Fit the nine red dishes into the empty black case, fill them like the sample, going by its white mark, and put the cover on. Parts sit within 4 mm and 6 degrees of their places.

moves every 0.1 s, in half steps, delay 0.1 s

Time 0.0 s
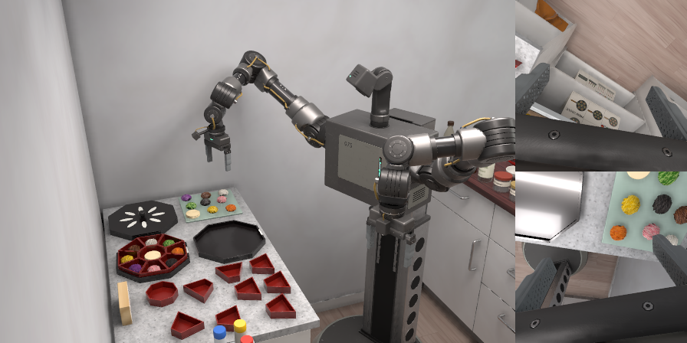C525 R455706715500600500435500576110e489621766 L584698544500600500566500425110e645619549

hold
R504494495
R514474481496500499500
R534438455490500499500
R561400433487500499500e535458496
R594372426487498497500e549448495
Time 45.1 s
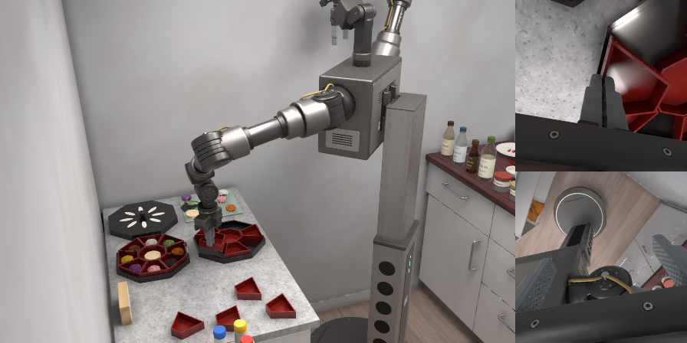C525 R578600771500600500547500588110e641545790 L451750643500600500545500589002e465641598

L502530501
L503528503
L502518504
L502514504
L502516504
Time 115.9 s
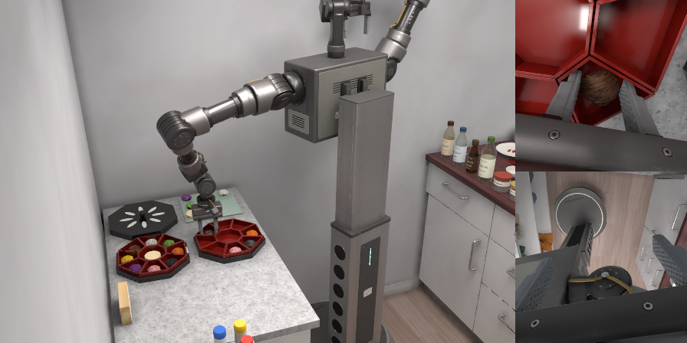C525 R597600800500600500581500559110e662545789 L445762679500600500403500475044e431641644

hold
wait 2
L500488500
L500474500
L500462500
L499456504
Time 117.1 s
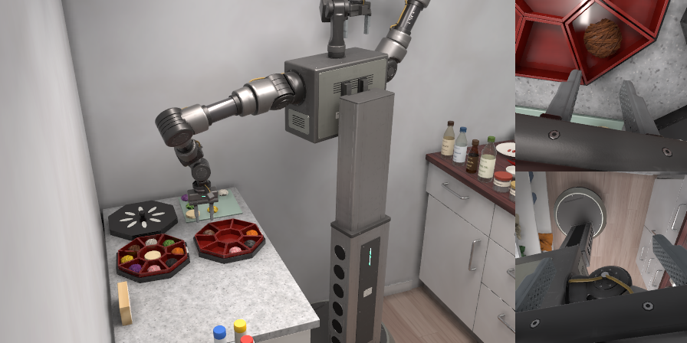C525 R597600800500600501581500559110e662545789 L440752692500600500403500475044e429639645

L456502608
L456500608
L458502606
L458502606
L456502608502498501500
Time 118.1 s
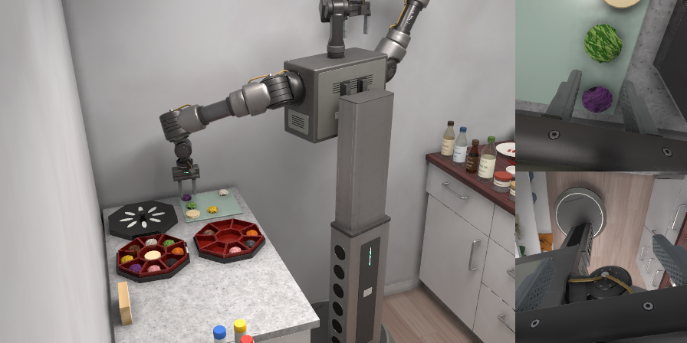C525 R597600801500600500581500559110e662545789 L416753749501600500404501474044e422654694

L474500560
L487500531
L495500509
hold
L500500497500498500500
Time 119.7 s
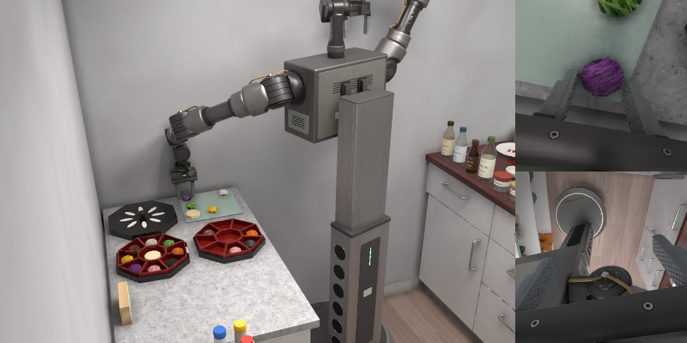C525 R597600801500600500581500559110e662545789 L412762760500600500405500469052e427661711

L500500500
hold
hold
hold
hold
hold
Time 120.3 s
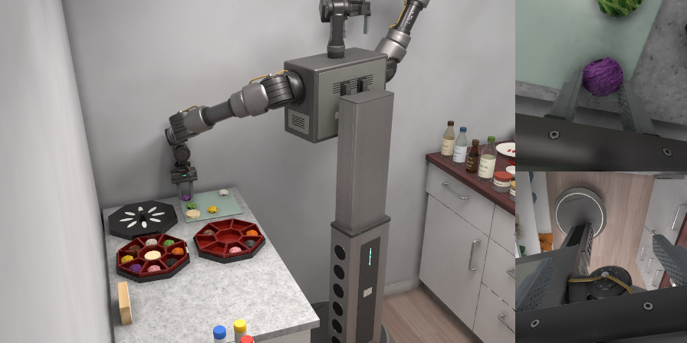C525 R597600801500600500581500559110e662545789 L412763760501600500405500469040e427661711

L501470498
L504444490e480462474
L517444454
L534462415500498500500
L542482391
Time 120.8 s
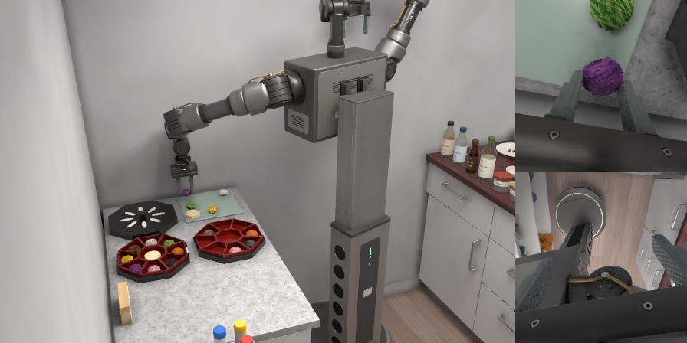C525 R597600801500600500581500559110e662545789 L414753754500600500405500469040e423655704

L546496381500498500500
L547502379500496500500
L547502379
L547502385500498497500
L549502383500498497500
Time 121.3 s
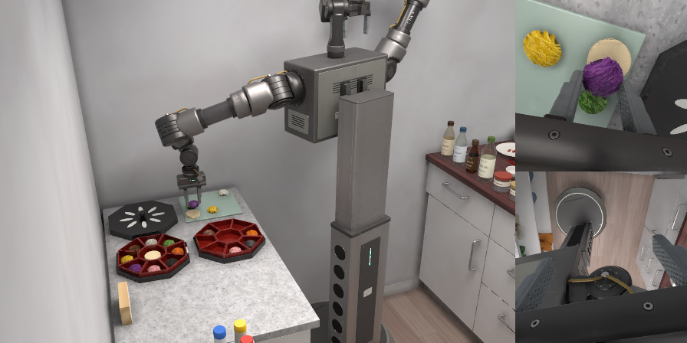C525 R597600800500600500581500559110e662545789 L427752722499600500406499466040e422651673

L547502382
L547502379500496500500
L544502382
L546502383
L549502383498498499500
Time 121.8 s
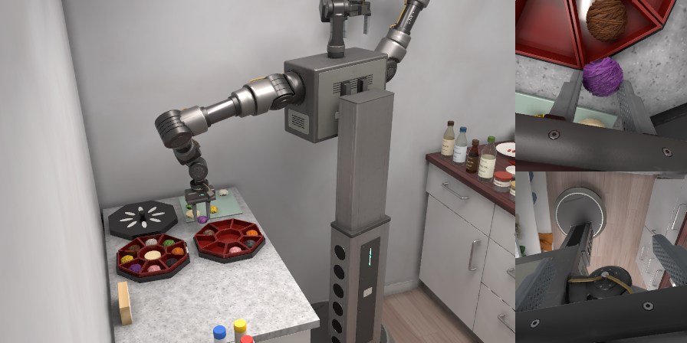C525 R597600800500600500581500559110e662545789 L439753690500600500407500464040e428642648

L547502382500496500500
L546502383
L545502385501498498500
L537500402
L528500429
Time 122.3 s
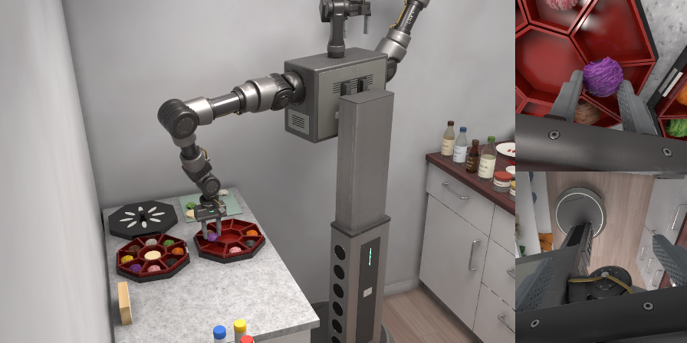C525 R597600800500600500581500559110e662545789 L452753660500600500408500462040e435628634

L514500462
hold
L500500500
hold
L501502498
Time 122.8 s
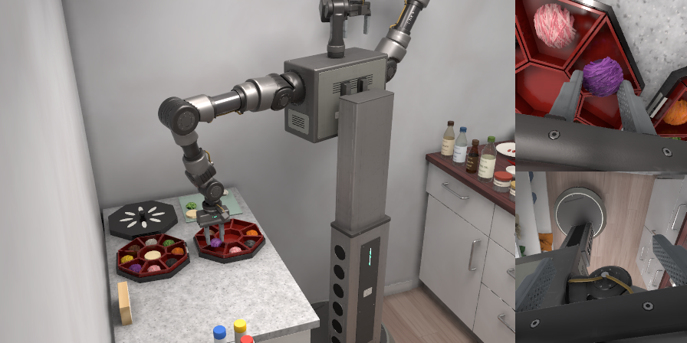C525 R597600801500600500581500559110e662545789 L454753653500600500408500462040e436625633

L501512498
L500522500
L499528502
L499530502499498502500
L500528500
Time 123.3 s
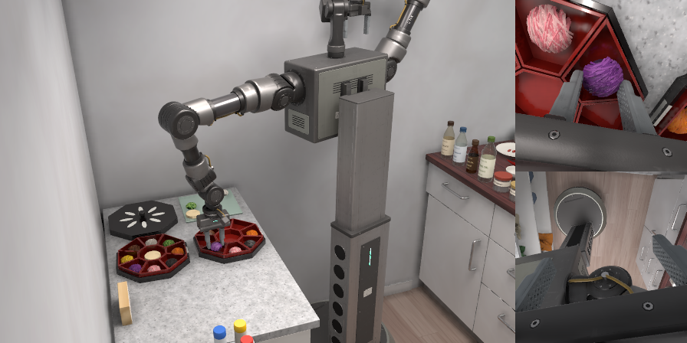C525 R597600800500600500581500559110e662545789 L454758652500600500408500462040e436629634

L500522500500500500500
L500512500
hold
hold
hold
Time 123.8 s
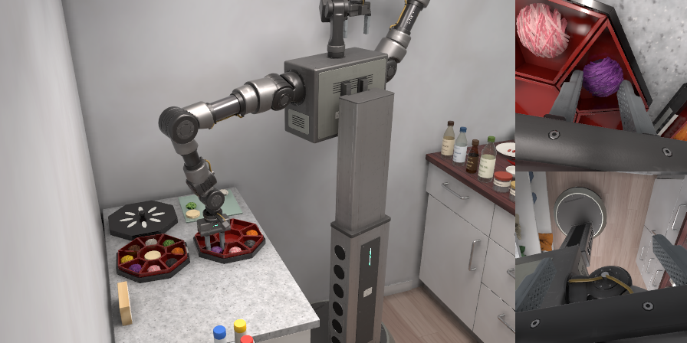C525 R597600800500600500581500559110e662545789 L454762652500600500408500461040e435634635

L500500500500500500504
hold
hold
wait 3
L500488500
L500474500
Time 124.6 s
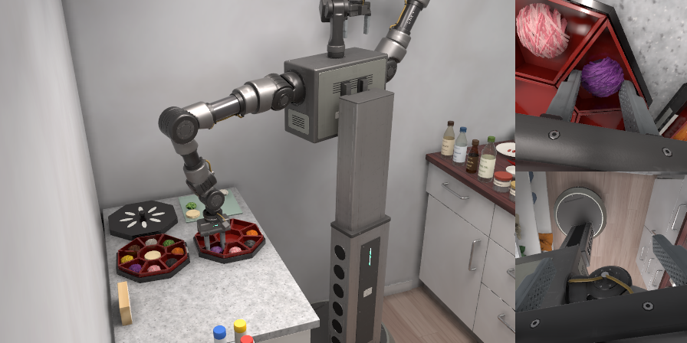C525 R597600800500600500581500559110e662545789 L454762652500600500408500462044e435634635

L500462500
L500458506
L491464529
L478476558
L466490585
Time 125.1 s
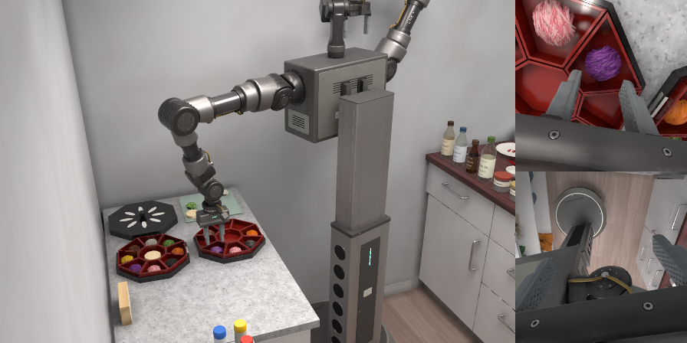C525 R597600800500600500581500559110e662545789 L453753655500600500408500461044e436626633

L459500605
L457504611500502500500
L455504612
L457502611
L458502612
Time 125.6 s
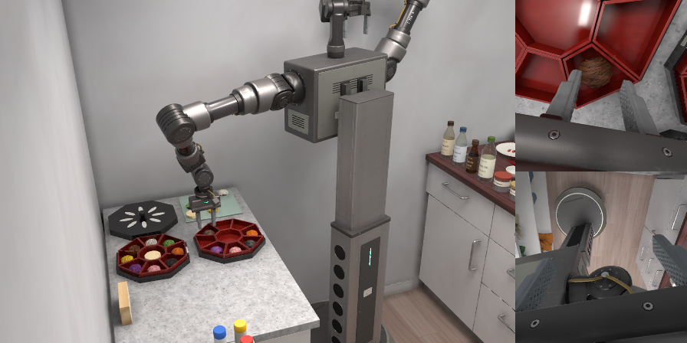C525 R597600801500600500581500559110e662545789 L443752681500600500407500462044e432636640

L458502612e473552577
L458502612
L457502611499502502500
L458502609
L458502609
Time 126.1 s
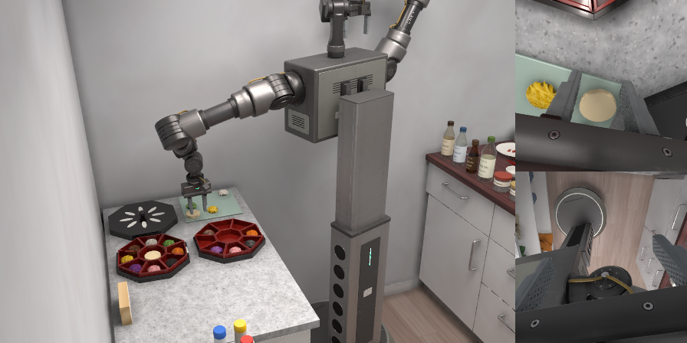C525 R597600801500600500581500559110e662545789 L431753711500600500407500463044e425649660

L460502606
L466502590
L476500564
L487500534
hold
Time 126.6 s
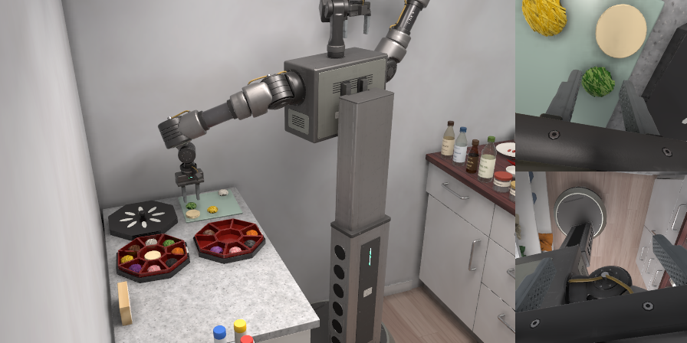C525 R597600801500600500581500559110e662545789 L422753736500600500407500463044e423657682

L500500500
hold
L500504500500502500508
L500518500
L500534500
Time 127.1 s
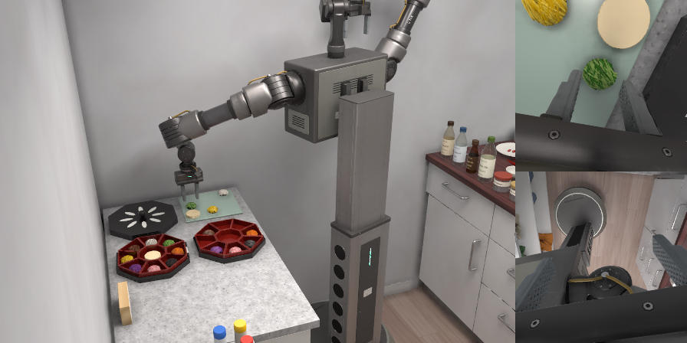C525 R597600800500600500581500559110e662545789 L421754737500600500407500463044e423657684

L500542500
L500538500
L501524498
hold
hold
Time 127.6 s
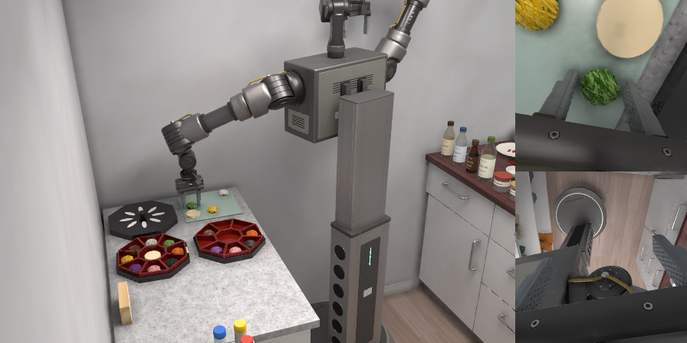C525 R597600800500600500581500559110e662545789 L421762738500600500407500464052e425662686

hold
hold
L500500500500500500486
hold
hold
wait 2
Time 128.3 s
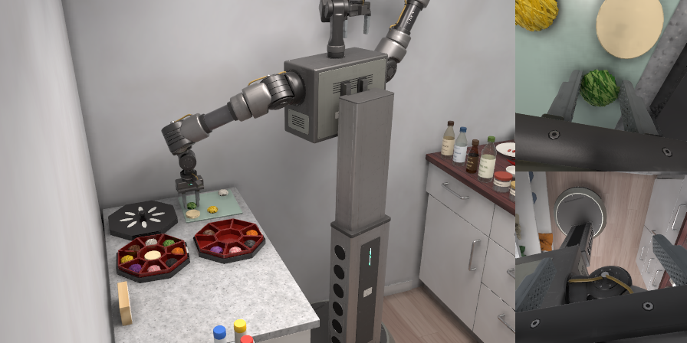C525 R597600800500600500581500559110e662545789 L421763737500600500407500464042e425662686

hold
L501470498e491478495
L507444492
L535444469
L567462442
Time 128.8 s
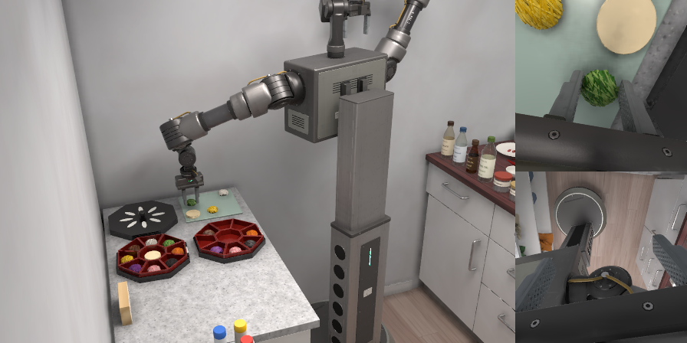C525 R597600801500600500581500559110e662545789 L422757737500600500407500464040e423658684

L585482423
L592496416501498498500
L595504416
L596504417
L595504418498498499500
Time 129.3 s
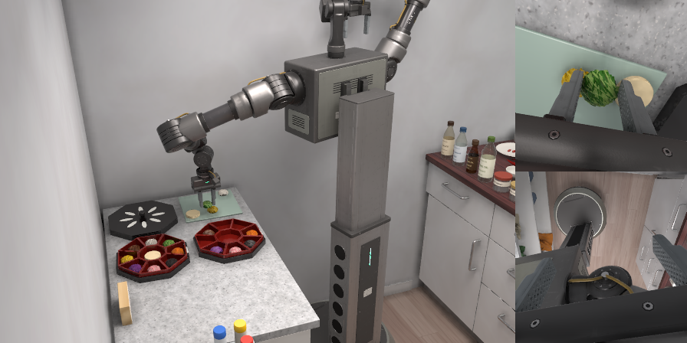C525 R597600800500600500581500559110e662545789 L443752718499600500407500463040e425655667

L594504417
L592502419e514498459
L592502419e514498459
L577502430
L557502449
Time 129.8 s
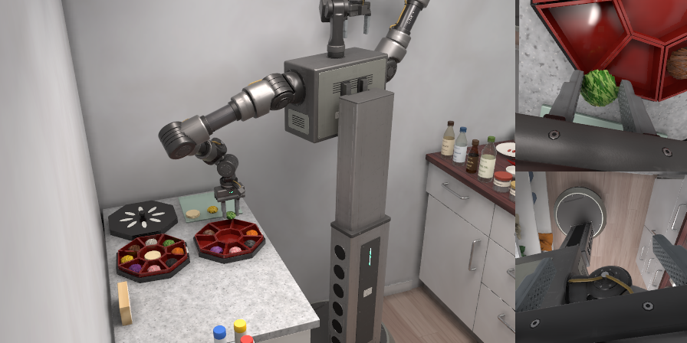C525 R597600801500600500581500559110e662545789 L468753696500600500407500462040e429655655

L532500472
L509500492
hold
hold
L500512500
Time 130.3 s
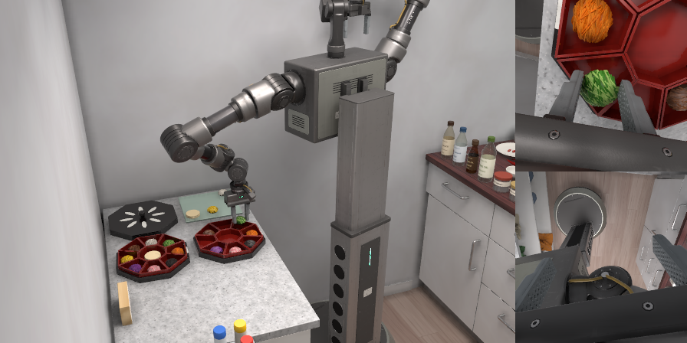C525 R597600801500600500581500559110e662545789 L476753689500600500407500462040e431655651

L501524498
L501530498
L500530500
L499528502
L499522502
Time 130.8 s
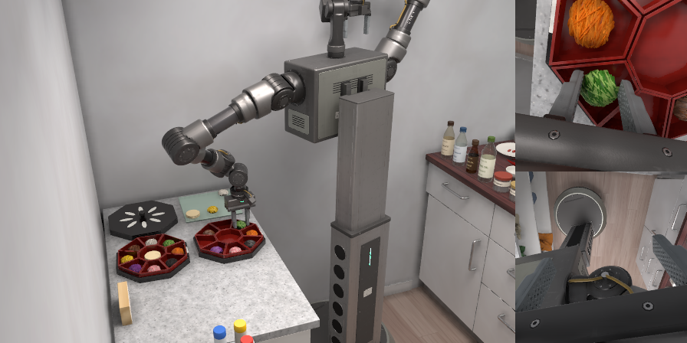C525 R597600800500600500581500559110e662545789 L476759689500600500407500462040e432658650

L500512500
hold
hold
L500500500500500500504
hold
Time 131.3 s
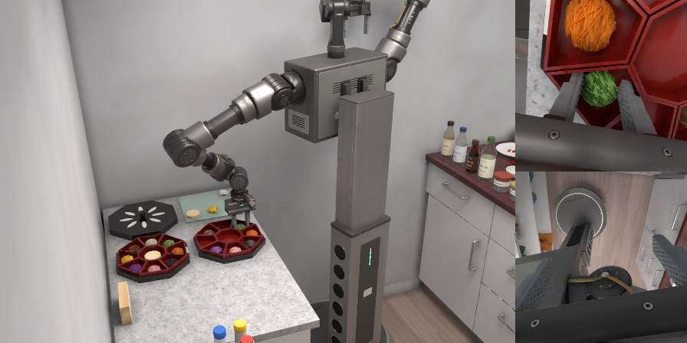C525 R597600800500600500581500559110e662545789 L476762689500600500407500462040e433660651

hold
hold
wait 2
L500488500
L500474500
L500462500
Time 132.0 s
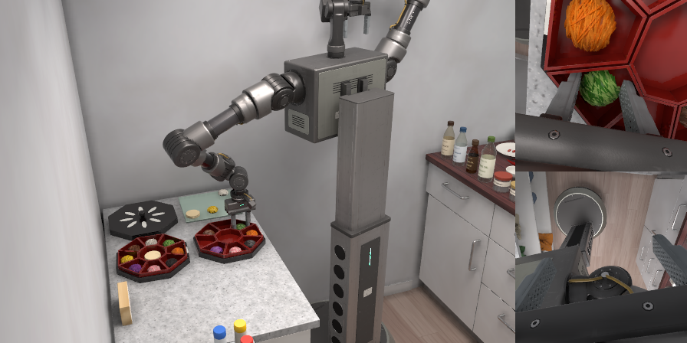C525 R597600800500600500581500559110e662545789 L476761689500600500407500462044e433659651

L500458506
L492464533
L482478564500502500500
L471492591
L465502610498504499500e479530606
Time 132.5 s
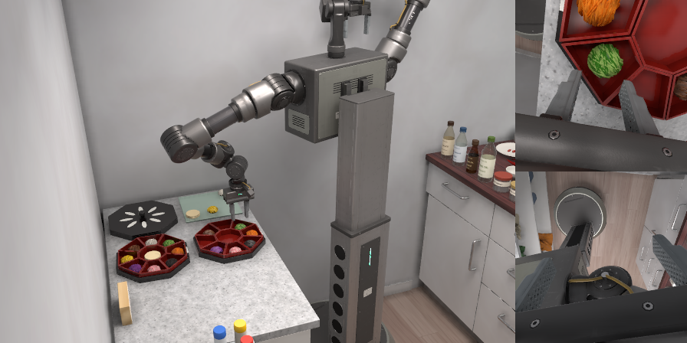C525 R597600800500600501581500559110e662545789 L474752696500600500407500463044e430658656

L464504617498506499500
L464502620499506502500
L466502619499504502500e489504610
L467502620500504500500e490492608
L466502619500506500500e495482607
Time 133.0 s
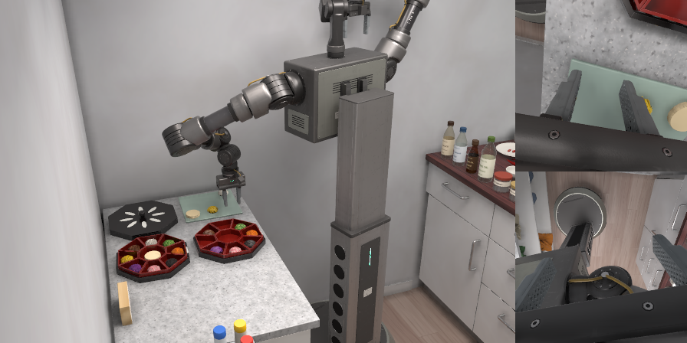C525 R597600801500600500581500559110e662545789 L465753726501600500406500467044e426663684

L467502617500506500500e501486599
L466502619502504501500e509492593
L466502611502504501500
L471500594
L481500571500502500500
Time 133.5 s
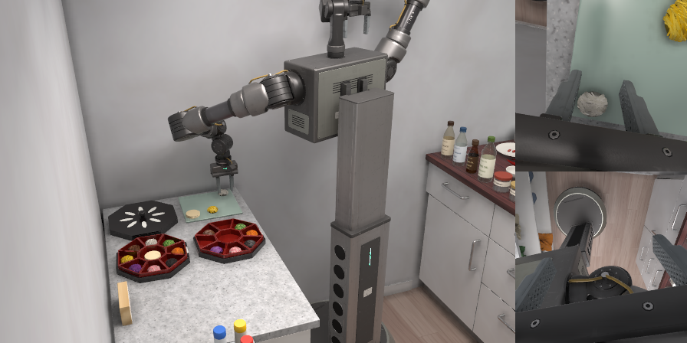C525 R597600801500600500581500559110e662545789 L455753757500600500404500471044e426661710

L490500539
hold
hold
hold
hold
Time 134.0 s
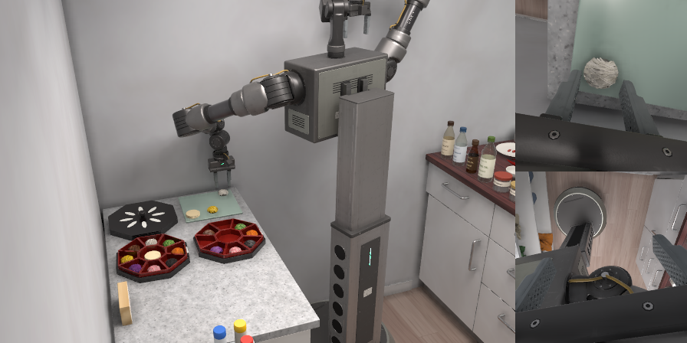C525 R597600801500600500581500559110e662545789 L453753767500600500404500472044e429661717

hold
L498500499
hold
hold
L501500498
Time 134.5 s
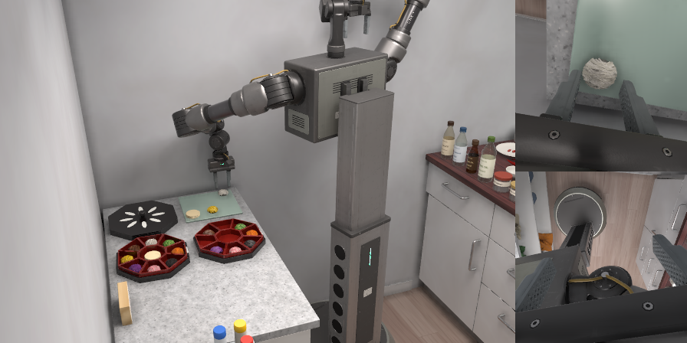C525 R597600801500600500581500559110e662545789 L453753767500600500404500472044e428661717

hold
L500504500500500500508
L500518500
L501534498
L501540498
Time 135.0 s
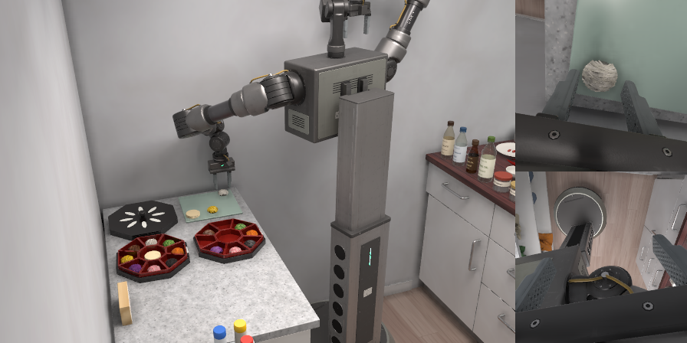C525 R597600801500600500581500559110e662545789 L453756767501600500404500472052e429662717

L500538500
L498524499
hold
hold
hold
hold
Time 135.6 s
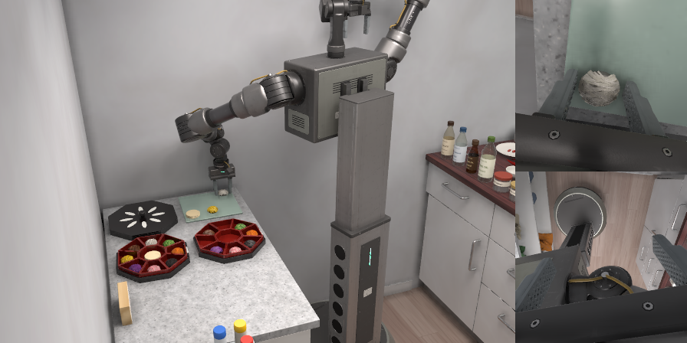C525 R597600801500600500581500559110e662545789 L453762767500600500404500472052e431666717

L500500500500500500486
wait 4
L500500500500500500496
hold
hold
L500470497500502500500
L501442487500506500500
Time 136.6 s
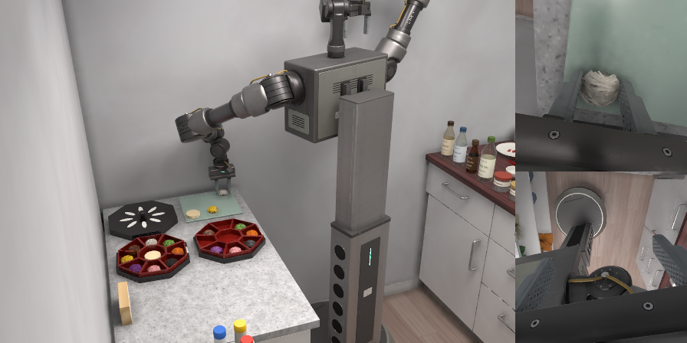C525 R597600801500600500581500559110e662545789 L453762767500600500404500472041e431666717

L502444449500516500500
L505464406500526500500e469470426
L506484378500534500500e471476403
L505498369500540500500
L507504368498544499500
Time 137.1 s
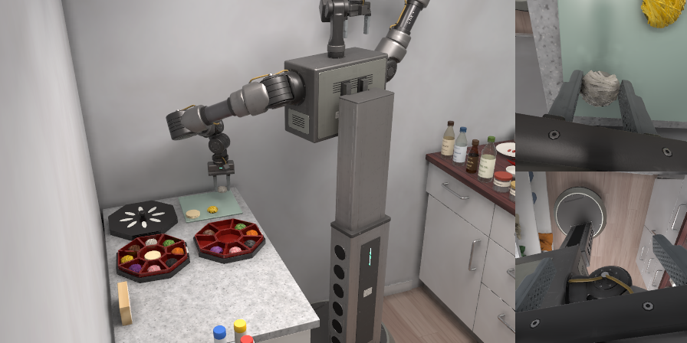C525 R597600801500600500581500559110e662545789 L453752750500600500401500490041e424658702

L507504371498544499500
L508504372500544500500
L508504372500542500500
L508502372500540500500
L507502373501536498500
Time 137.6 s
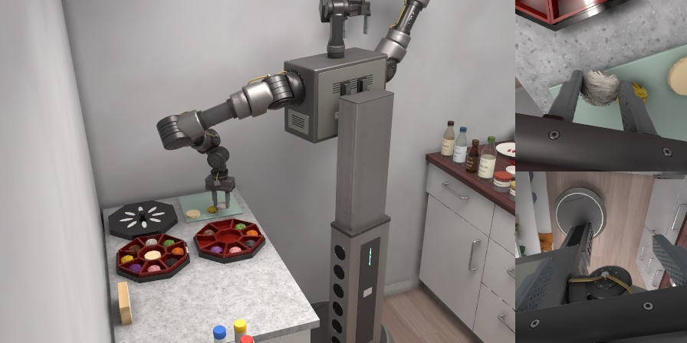C525 R597600801500600500581500559110e662545789 L455753715500600500405500530041e424653671

L505502393501528498500
L503502420500520500500
L501500459
L501500487
hold
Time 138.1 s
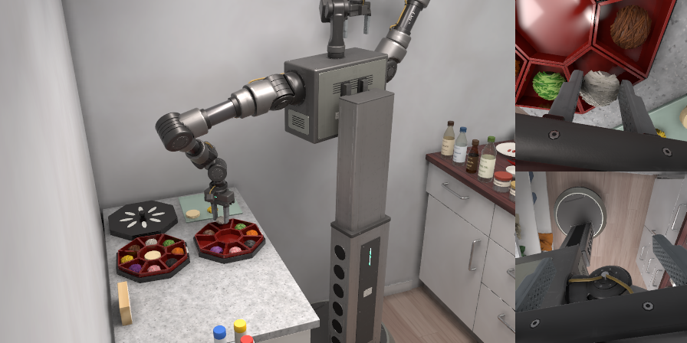C525 R597600800500600500581500559110e662545789 L457753690500600500414500550041e429644649

hold
L500512500
L500524500
L500530500
L500530500
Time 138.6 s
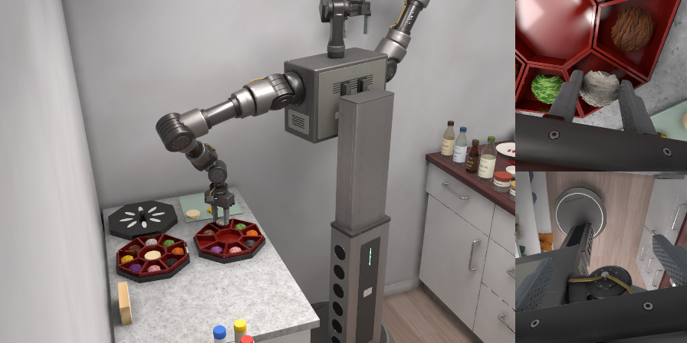C525 R597600800500600500581500559110e662545789 L457756690500600500414500550041e429645649

L502526501
L502522501e497510513
L500512500
hold
L500502500500502500500
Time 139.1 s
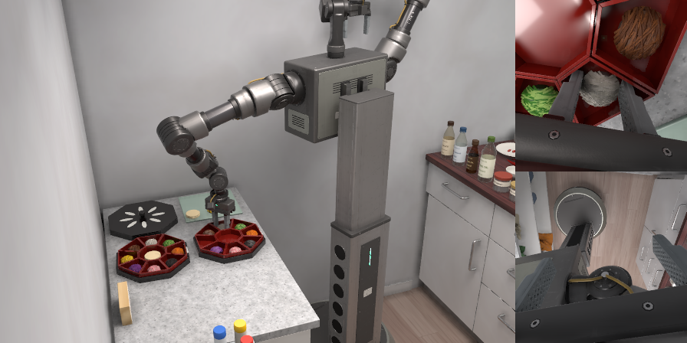C525 R597600801500600500581500559110e662545789 L457762690500600500414500550041e428649652

hold
hold
L500500500500500500510
L500500500500500500503
hold
hold
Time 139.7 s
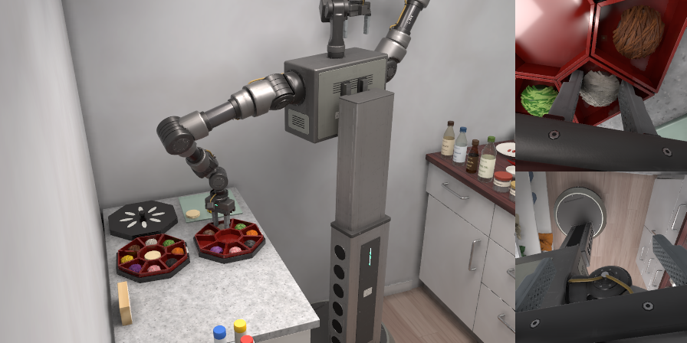C525 R597600801500600500581500559110e662545789 L457762690500600500414500551043e428649652

hold
hold
L500488500
L500474500
L500462500
L499458504
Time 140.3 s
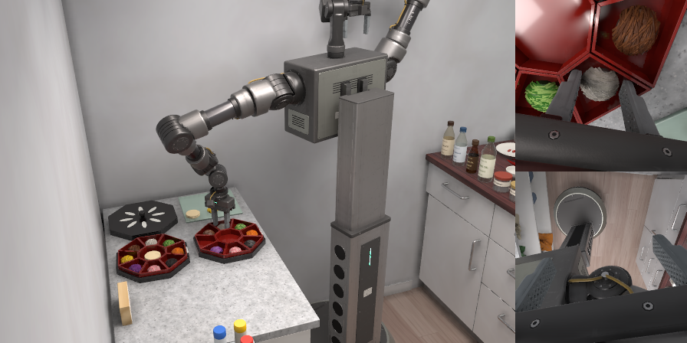C525 R597600801500600500581500559110e662545789 L457758690500600500414500551044e428647651

L491466532500498500500
L480478565500496500500
L472494595500496500500
L468502616500494500500
L467506620498494499500
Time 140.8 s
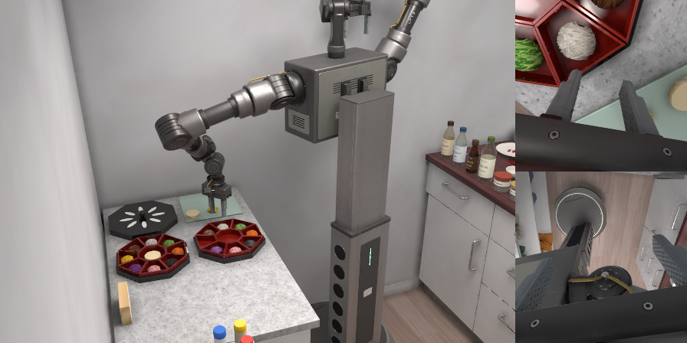C525 R597600800500600501581500559110e662545789 L452752705500600501413500549044e426648658

L468504618497494500500e483526607
L474504597499494502500e489516591
L481502574
L490502536
L497500513
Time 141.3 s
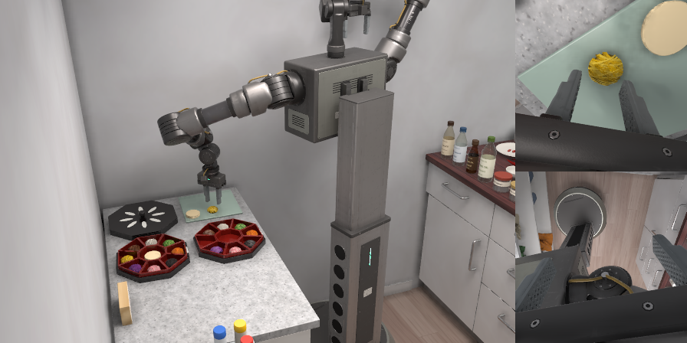C525 R597600801500600500581500559110e662545789 L445753731500600500411500545044e422654682

hold
hold
L498516499500500500508
L498534499
L500542500
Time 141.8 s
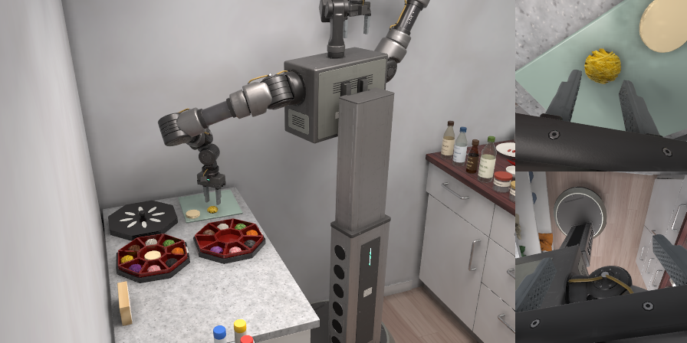C525 R597600800500600500581500559110e662545789 L445756731500600500411500545050e422655684

L500540500
L500524500
hold
hold
hold
L500500500
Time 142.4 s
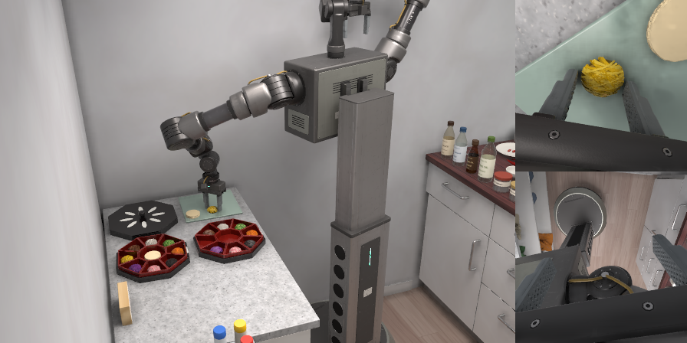C525 R597600800500600500581500559110e662545789 L445762731500600500411500545052e424659685

hold
L500500500500500500486
hold
L500500500
hold
hold
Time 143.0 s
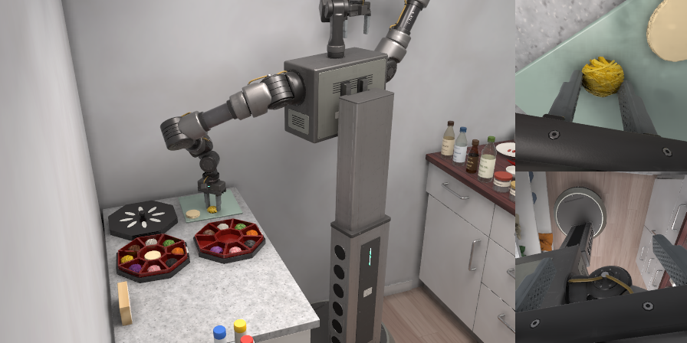C525 R597600800500600500581500559110e662545789 L445762731500600500411500545041e424659684

hold
L500474500500500500497
L501450493
L499448462500498500500
L499458425
L499476398500496500500
